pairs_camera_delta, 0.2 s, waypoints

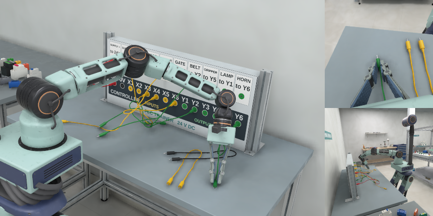R 190 245 1370, -13 99 -9, -99 -12 12, 11. Base. Camera 796, 6 -91 -41

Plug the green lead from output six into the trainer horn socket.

position x=+4 y=-41 z=-8 rotation rx=+0.4 ry=-5.0 rz=-2.2 grip=-11 | base forward=+0 left=+0 turn_left=+0.0
